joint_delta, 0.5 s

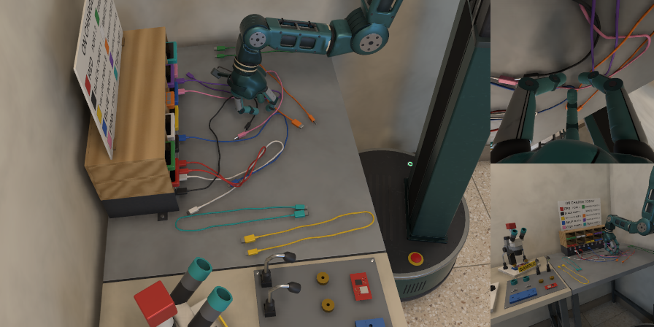R joints -15 8 98 9 -86 155, 408 83 31, -24 -21 -95, -72 -62 31, 24, tips 0 -20 152, 18 10 153, -18 10 152. Torso joints 695. Base. Camera 245 1081 1058, 13 -61 -78, -99 -14 -6

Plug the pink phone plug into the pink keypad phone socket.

R509498478504523487501t500499500i500500500m499500500 B500500500
